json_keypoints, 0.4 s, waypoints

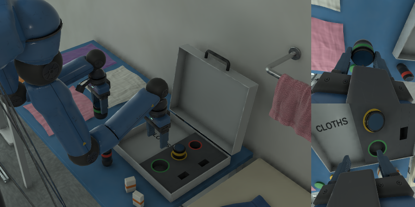R 480 -161 123, 1 0 -100, 0 -100 0, 68. L 416 143 107, 0 0 -100, 0 -100 0, 55. Base. Camera -222 -1116 1198, 47 64 -61, 81 -59 0
{"right": {"points": [478.7, -161.1, 243.2, 479.9, -116.8, 123.3, 479.9, -205.0, 123.2]}, "left": {"points": [416.7, 143.0, 227.0, 416.4, 105.1, 107.0, 416.4, 180.4, 106.9]}, "base": [0.0, 0.0, 0.000]}

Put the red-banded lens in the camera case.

{"right": {"points": [347.4, -77.2, 241.7, 348.2, -32.6, 121.9, 348.2, -120.8, 121.5]}, "left": {"points": [416.7, 142.5, 227.8, 416.4, 107.7, 107.8, 416.4, 177.3, 107.8]}, "base": [0.2, 0.1, 0.000]}
